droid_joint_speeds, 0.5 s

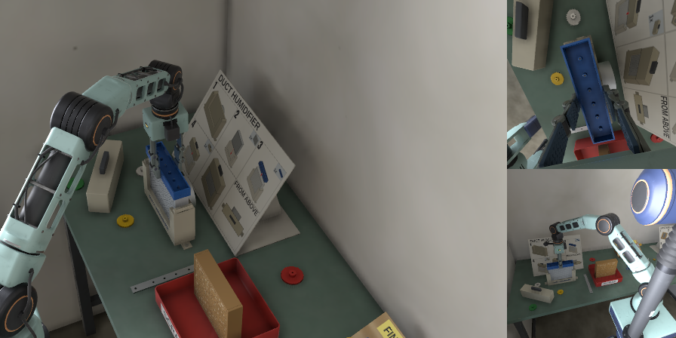R joints -33 47 9 70 -7 64 -48, 511 382 179, 0 0 -100, 100 0 0, 44. Torso joints 431. Base. Camera 20 -939 1507, 35 63 -69, 89 -45 5

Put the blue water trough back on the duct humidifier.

[0.00, -0.01, 0.00, 0.01, 0.00, -0.01, 0.00, 0.51, 0.000, 0.000, 0.000, 0.000]
